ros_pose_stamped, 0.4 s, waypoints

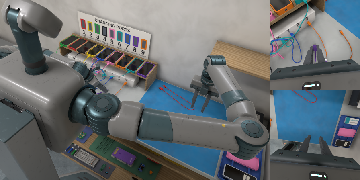R 499 -489 1098, 0 0 -100, -1 -100 0, 40. L 538 90 897, 48 -30 -82, -53 -85 1, 15. Base. Camera -280 -501 1839, 66 31 -68, 47 -88 6
right_pose: {position: {x: 0.4988, y: -0.4892, z: 1.0978}, orientation: {x: 1.000, y: -0.003, z: -0.001, w: 0.002}}
right_gripper: {position: 0.0398}
left_pose: {position: {x: 0.5380, y: 0.0897, z: 0.8973}, orientation: {x: 0.919, y: -0.260, z: 0.284, w: 0.084}}
left_gripper: {position: 0.0148}
base: {forward: 0.0000, left: 0.0000, turn_left: 0.000}

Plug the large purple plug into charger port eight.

right_pose: {position: {x: 0.4994, y: -0.4898, z: 1.0973}, orientation: {x: 1.000, y: -0.003, z: -0.001, w: 0.002}}
left_pose: {position: {x: 0.6187, y: 0.0757, z: 0.8975}, orientation: {x: 0.954, y: -0.030, z: 0.299, w: 0.007}}
left_gripper: {position: 0.0000}
base: {forward: 0.0001, left: 0.0000, turn_left: 0.000}
